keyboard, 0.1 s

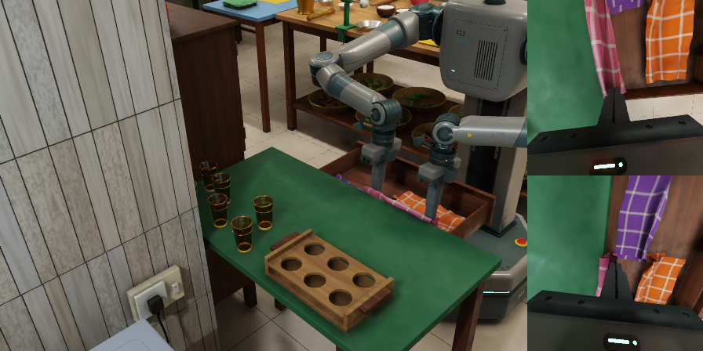R 286 902 1340, -7 100 -6, 76 9 64, 2. L 408 889 1187, -9 99 -8, 76 12 64, 1. Base. Camera 1648, -3 52 85, 100 7 0

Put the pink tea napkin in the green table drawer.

R> d5 f5 w3 k1 j1 x2 L> d5 f5 w3 k1 j1 x1
